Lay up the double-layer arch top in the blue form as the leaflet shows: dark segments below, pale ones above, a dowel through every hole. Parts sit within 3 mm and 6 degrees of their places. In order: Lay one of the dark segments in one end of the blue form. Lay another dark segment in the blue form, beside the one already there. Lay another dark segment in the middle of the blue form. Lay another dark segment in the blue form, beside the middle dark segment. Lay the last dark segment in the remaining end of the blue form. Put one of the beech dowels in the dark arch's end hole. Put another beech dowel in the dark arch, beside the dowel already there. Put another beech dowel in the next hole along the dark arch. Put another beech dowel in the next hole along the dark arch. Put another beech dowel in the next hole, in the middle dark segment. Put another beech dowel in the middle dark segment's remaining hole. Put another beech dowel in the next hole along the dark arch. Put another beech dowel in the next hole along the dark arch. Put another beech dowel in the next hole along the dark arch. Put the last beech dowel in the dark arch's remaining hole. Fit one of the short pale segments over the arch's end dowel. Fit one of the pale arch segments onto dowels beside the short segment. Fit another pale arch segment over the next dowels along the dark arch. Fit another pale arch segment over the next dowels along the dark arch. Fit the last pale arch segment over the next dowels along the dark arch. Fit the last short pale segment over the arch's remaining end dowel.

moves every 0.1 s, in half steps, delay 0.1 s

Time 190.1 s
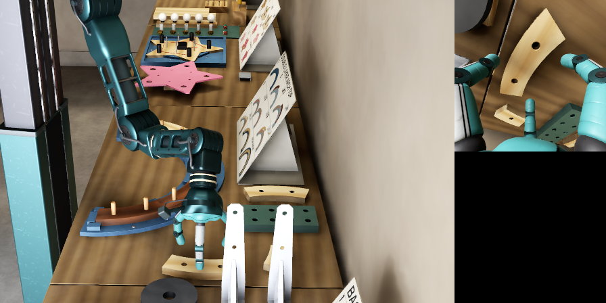C527 R490726563500600500507500600101t500441653i551530652m450529652e449682630

hold
R500500500500502500500
hold
hold
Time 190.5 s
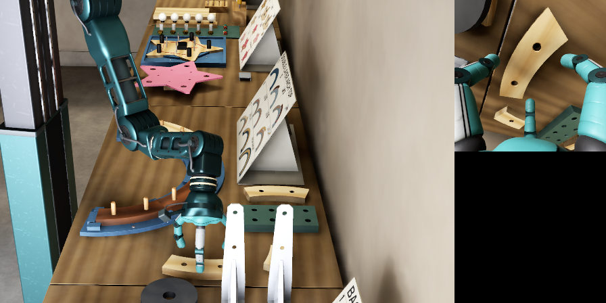C527 R490727563500600500508500600101t500441653i551530652m450529652e449682630

R503516500t500503500i497498500m504498501
R503530500499500501500t500509500i492495500m509495501
R503534500t500511499i490494500m511494500
R501528501t500509500i490494500m510494500
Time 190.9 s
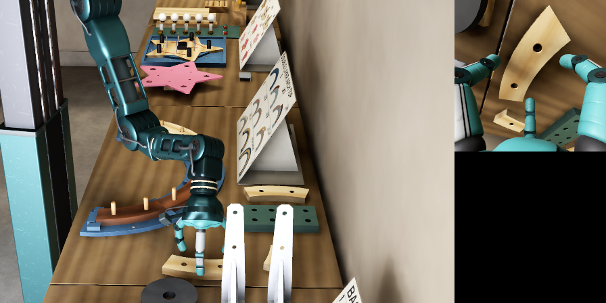C527 R490731563499600500508500600086t500449653i545526652m456525653e449682630

R500522500t500510500i490494500m510494500
R500514500t500511500i490494500m505497500
R500508500t500502499i497498499m503498499
Rt500505498i495497498m506496498
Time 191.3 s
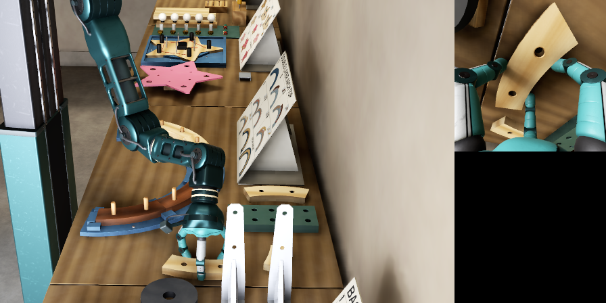C527 R490734563500600499508501600072t500454653i537522653m462522653e449682630

Rt500508498i492495498m510494498
hold
Rt500511499i490495499m511494498
hold
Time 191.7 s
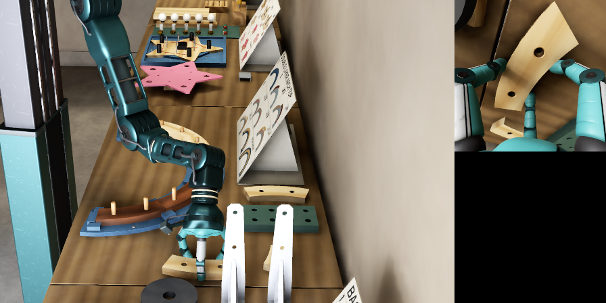C527 R490735563500600499508501600067t500453652i534520652m466519652e449683630

R500498500
R500478500500496500500
R499454504500488500500
R498430520500478500500
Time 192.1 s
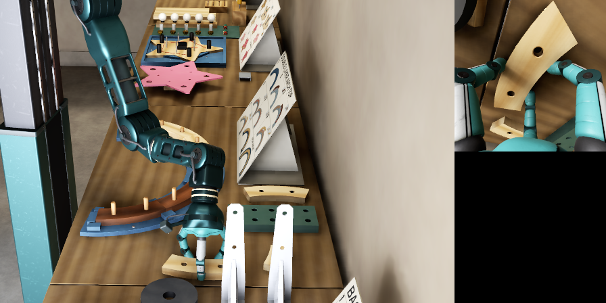C527 R490730563500600499505501600064t500452653i532518652m469518651e448683631

R494418544500468500500
R494424577501458499500
R491442604501454499500
R488464621501452501500
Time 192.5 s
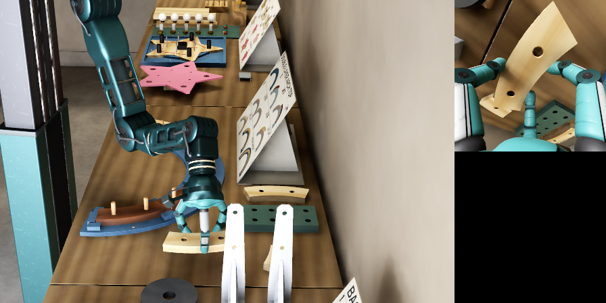C527 R489716577501600499478501597063t500452653i532518652m469518651e444687638

R490482628501452501500
R490494630501452501500
R487498631503452500500
R487500631503452500500
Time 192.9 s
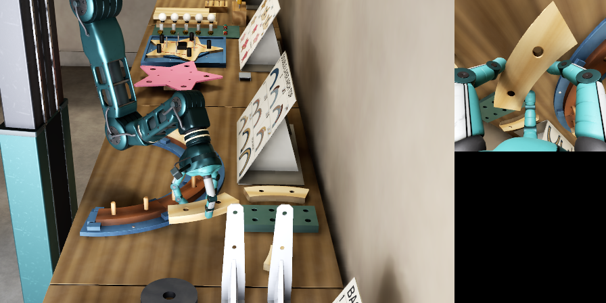C527 R487713604500600499446501584063t500452653i532518652m469518651e433692653

R489500629503454500500
R490502630500454500500
R489502629500452500500
R487502628503454500500
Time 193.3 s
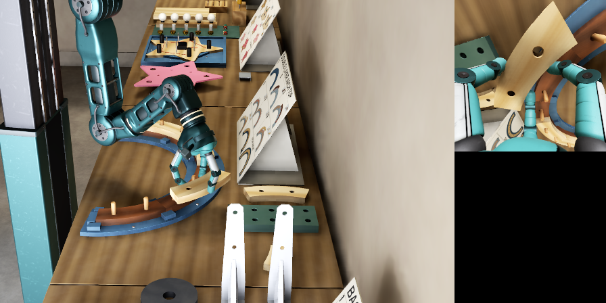C527 R485713627501600498424502565063t500452653i532518652m469518651e420693662

R488502621503456500500
R491504606503462500500
R494508588503468500500
R498520558503476500500
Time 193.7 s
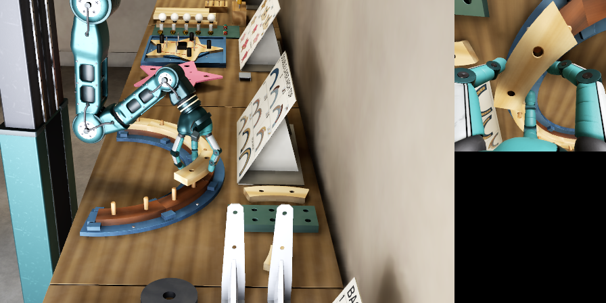C527 R483714652501600498408502538063t500452653i532518652m469518651e411693662

R498528531503484500500
R499522513
hold
hold
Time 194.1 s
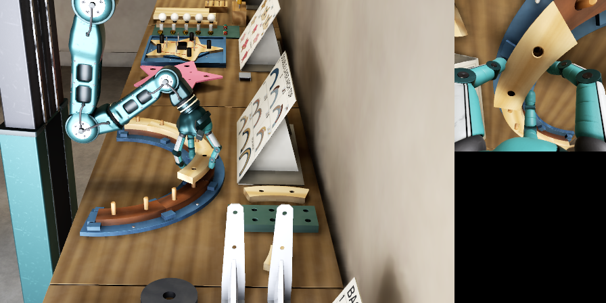C527 R482718656501600499405501531063t500452653i532518652m469518651e407692661

hold
R499500501
R497502503499500499500
R499506504
R500510503
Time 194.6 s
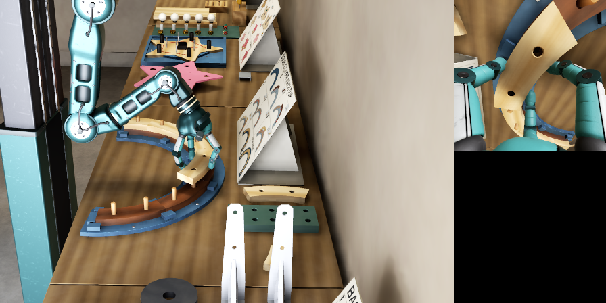C527 R482718657502600499405502531063t500452653i532518652m469518651e406692661

R500512500
R499512499
R499510499
R499510499
